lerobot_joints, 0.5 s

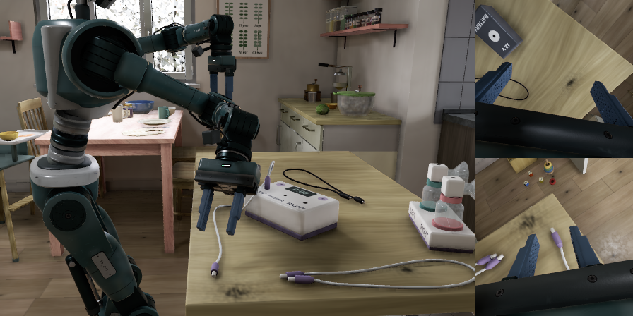R joints 65 -5 94 111 -85 -56 -149, 171 -618 82, -44 -50 -75, -74 67 0, 44. L joints 102 6 -86 88 -78 95 -98, 414 -50 251, 0 0 -100, 0 100 0, 110. Torso joints 446. Base. Camera -81 -1254 374, 40 88 -24, 91 -41 1
{"right_j1.pos": 65.0, "right_j2.pos": -5.0, "right_j3.pos": 94.0, "right_j4.pos": 111.2, "right_j5.pos": -84.7, "right_j6.pos": -56.2, "right_j7.pos": -148.6, "right_grip.pos": 40, "left_j1.pos": 102.0, "left_j2.pos": 6.4, "left_j3.pos": -86.3, "left_j4.pos": 87.5, "left_j5.pos": -78.3, "left_j6.pos": 95.4, "left_j7.pos": -97.8, "left_grip.pos": 100, "t1.pos": 446.0, "forward.pos": 0.0, "left.pos": 0.0, "turn_left.pos": 0.0}

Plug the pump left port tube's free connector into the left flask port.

{"right_j1.pos": 61.8, "right_j2.pos": -6.1, "right_j3.pos": 94.9, "right_j4.pos": 111.0, "right_j5.pos": -82.3, "right_j6.pos": -52.3, "right_j7.pos": -148.2, "right_grip.pos": 40, "left_j1.pos": 101.9, "left_j2.pos": 6.4, "left_j3.pos": -86.3, "left_j4.pos": 87.5, "left_j5.pos": -78.3, "left_j6.pos": 95.4, "left_j7.pos": -97.8, "left_grip.pos": 100, "t1.pos": 445.7, "forward.pos": 0.0, "left.pos": 0.1, "turn_left.pos": 0.0}
